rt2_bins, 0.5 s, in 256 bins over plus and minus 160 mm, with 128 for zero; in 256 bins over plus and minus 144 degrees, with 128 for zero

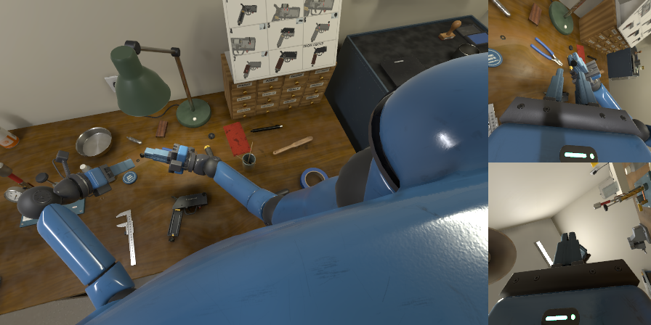R 567 70 212, 53 79 31, -19 46 -87, 2. L 532 140 248, 39 -73 -56, -41 -68 61, 26. Base. Head -29 63. Camera 86 -30 872, 40 -22 -89, -48 -88 0

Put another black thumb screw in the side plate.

0 128 128 128 128 128 128 254 145 96 115 124 131 127 184 128 128 128 128 128
